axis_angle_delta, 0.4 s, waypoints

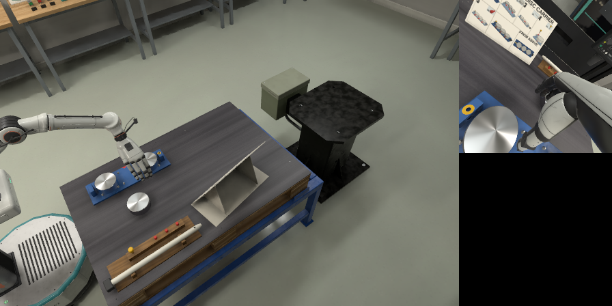R 789 -220 265, -1 0 -100, 8 -100 0, 129, tips 21 -9 177, 30 142 178, 6 142 178, -18 143 173, -39 141 149. Base. Camera 628 -1354 1543, 35 54 -76, 80 -59 -5

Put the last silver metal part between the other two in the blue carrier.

position: -9.4 -13.5 -0.6; rotation: 0.02 -0.03 -1.00 11.4; gripper: 12.9; thumb: 0.0 0.1 0.0; index: 0.0 0.0 0.0; middle: 0.0 0.0 0.0; ring: 0.0 0.0 0.0; little: 0.0 0.2 0.0
base: 0.0 0.0 0.0
